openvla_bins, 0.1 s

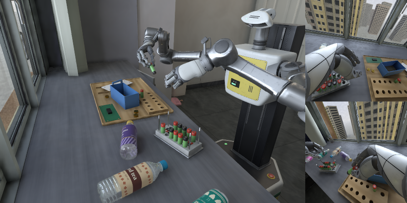R -10 -197 1080, 39 89 -26, -82 20 -53, 10, tips 16 37 134, 26 62 135, 7 64 135, -11 47 60. L 82 -80 847, -38 39 84, 82 -28 50, 22, tips 15 -31 135, 26 -70 136, 7 -70 136, -11 -43 71. Base. Camera 521, 0 -90 -43

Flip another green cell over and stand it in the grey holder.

129 122 117 117 133 122 0 128 128 128 128 128 128 128 128 128 128 128 128 126 117 129 140 126 135 55 128 128 128 128 128 128 128 128 128 128 128 128 128 128 128
